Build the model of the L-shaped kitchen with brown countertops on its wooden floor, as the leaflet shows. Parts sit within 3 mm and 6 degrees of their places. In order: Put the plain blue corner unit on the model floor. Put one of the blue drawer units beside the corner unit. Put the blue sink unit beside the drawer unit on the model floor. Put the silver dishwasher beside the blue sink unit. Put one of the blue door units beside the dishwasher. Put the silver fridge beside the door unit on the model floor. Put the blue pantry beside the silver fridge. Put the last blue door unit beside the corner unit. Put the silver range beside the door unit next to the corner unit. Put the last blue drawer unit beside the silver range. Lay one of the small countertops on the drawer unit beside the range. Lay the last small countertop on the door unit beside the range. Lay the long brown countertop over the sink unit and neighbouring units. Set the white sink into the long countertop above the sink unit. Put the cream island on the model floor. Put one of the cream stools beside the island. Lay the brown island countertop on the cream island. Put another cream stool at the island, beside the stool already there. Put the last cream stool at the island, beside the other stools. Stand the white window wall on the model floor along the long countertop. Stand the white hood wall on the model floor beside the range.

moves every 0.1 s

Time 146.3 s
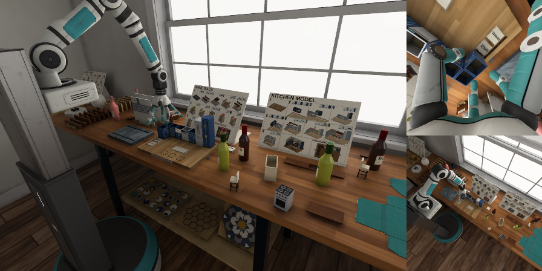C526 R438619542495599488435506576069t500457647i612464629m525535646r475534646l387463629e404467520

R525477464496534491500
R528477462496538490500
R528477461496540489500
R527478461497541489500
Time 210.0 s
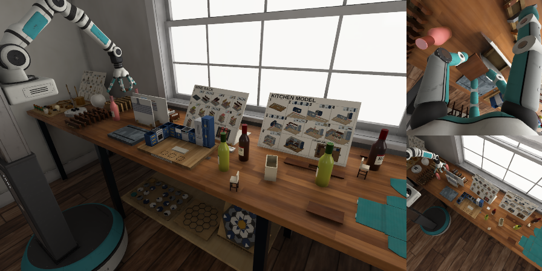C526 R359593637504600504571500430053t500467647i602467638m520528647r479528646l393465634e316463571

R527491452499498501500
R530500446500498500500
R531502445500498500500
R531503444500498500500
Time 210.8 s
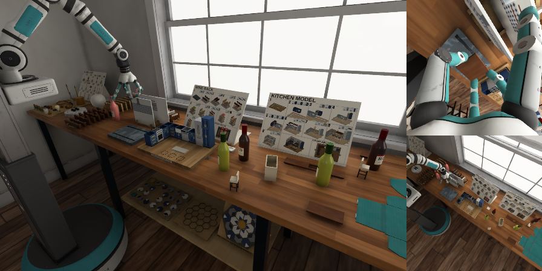C526 R385595590503600505575501434053t500467647i602467638m521528646r479529647l393465634e328455549

R531503445500498500500
R531504445499497500500
R531504445499497499500
R530503444
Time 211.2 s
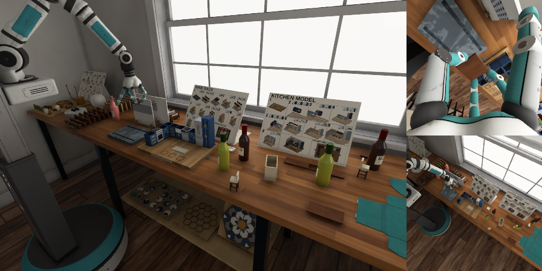C526 R398596567503600505578501437053t500467647i602467638m521528646r479529647l393465634e336455539

R530503444500498499500
R531503445
R531503445499498500500
R530505445499498500500
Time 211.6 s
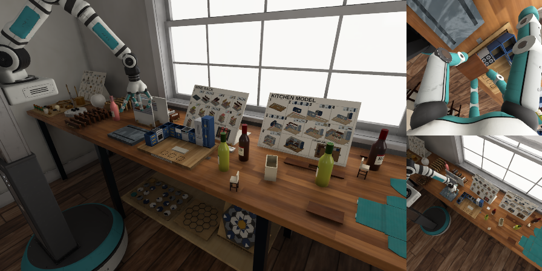C526 R411598543503600505580501440053t500467647i602467638m521528646r479529647l393465634e343458527

R529510448
R522525458499499499500
R515541470499499499500
R507548485
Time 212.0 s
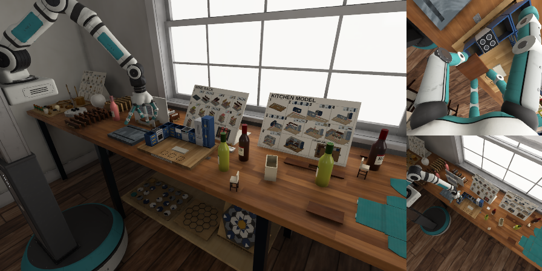C526 R420611526503600505581501441053t500467647i602467638m521528646r479529647l393465634e353468519

R501545496
R498536501
R498527501
R498515500
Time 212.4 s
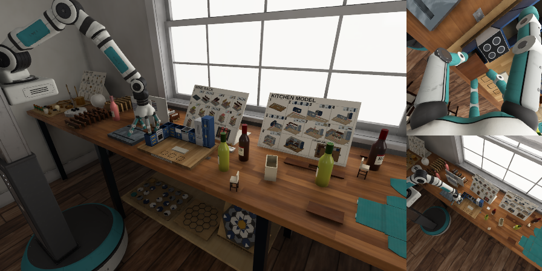C526 R420626526503600504581500441053t500467647i602467638m521528646r479529647l393465634e360479519

R499505500
hold
R498499500
hold
hold
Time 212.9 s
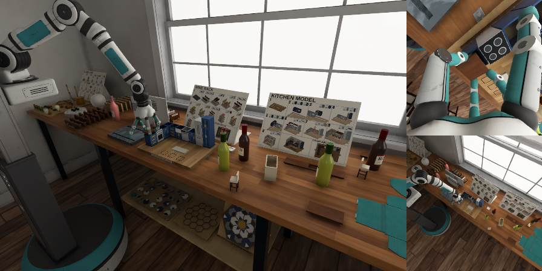C526 R420627526503600504581500441053t500467647i602467638m521528646r479529647l393465634e360480519

hold
hold
R498499500
R498499501
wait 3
R498500500
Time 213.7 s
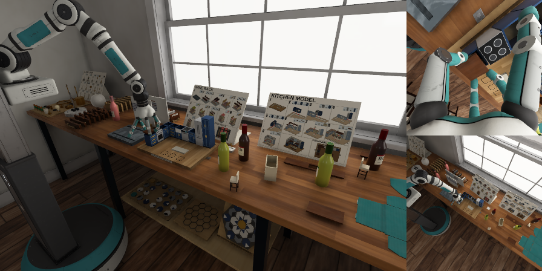C526 R420627527503600504581500441053t500467647i602467638m521528646r479529647l393465634e360480519

R499502501
R500503503
R500503503
R499504501
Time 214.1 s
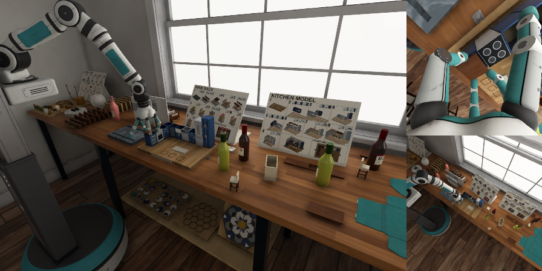C526 R421628528503600504581500441053t500467647i602467638m521528646r479529647l393465634e361482520

R499505500
R499504500
R499504500
hold
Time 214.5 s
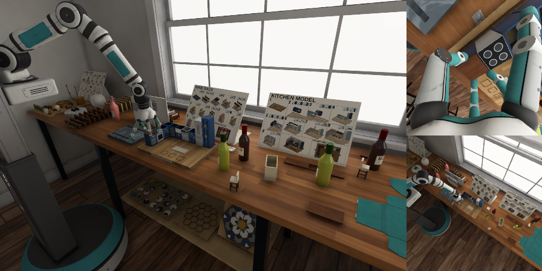C526 R421631528503600504581500441053t500467647i602467638m521528646r479529647l393465634e362483520

Rm500498500r500496499
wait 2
Rt500503499r500497499
Rt500501500m500499500r500499500
Rt500499500m500501500r500501500
Rm501501500r499501500
Rt500499500r499501500
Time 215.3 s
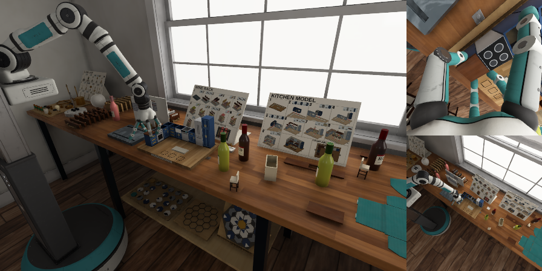C526 R421631528503600504581500441056t500465647i602467638m521529647r479530647l393465634e362484520

Rt500499500m501501500r499501500
Rt500497500m502503500r498503500
Rt500495500i504499497m503503500r498503500l498499498
Ri507498494m502502500r499502500l496499497
Ri508497493m500501500l496499496
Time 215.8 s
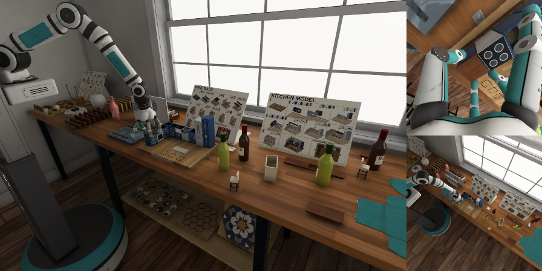C526 R421631528503600504581500441063t500461647i605466636m524532647r477532647l392465634e362484520

R499497500i507498494l496499496
R499491500t500498500m501501500r499501500l497499497
R498484500500499500500i503499498m501501500
R497480501500498500500
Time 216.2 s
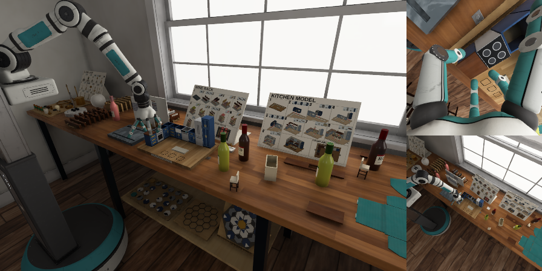C526 R421628528503600504581500441066t500459647i612464630m524533647r476533647l388464630e361481520

R495479504500495500500t500500499
R492479508500491500500t500498499m502502499r498502499l499500499
R488479513499485500500m502502500
R482479521499477499500t500498500m501502500
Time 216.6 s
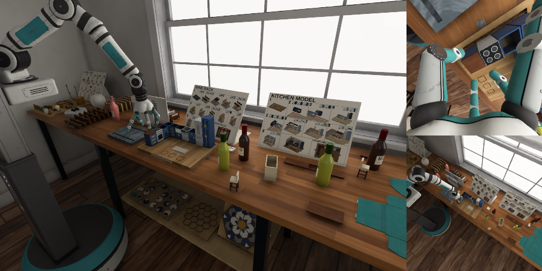C526 R418619531503600504588499453070t500457646i613464629m525534646r475535646l387464629e357474522

R474480528499470499500r499501500
R469481534498463498500
R468482536498458498500
R468484536498456499500
